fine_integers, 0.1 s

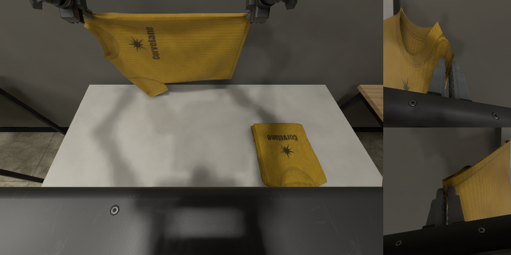R 792 -230 489, 73 0 -68, -68 0 -73, 5. L 792 403 489, 73 0 -69, 69 0 73, 7. Base. Head 0 60. Camera 118 0 772, 50 0 -87, 0 -100 0
79153,-22967,48862,-17406,17361,-7545,469,79191,40287,48854,17431,17379,7549,748,0,0,0,-7,10495

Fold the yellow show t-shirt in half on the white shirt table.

76205,-22957,46561,-17581,17535,-7347,646,76242,40297,46549,17606,17553,7349,674,8,0,3,-12,10494
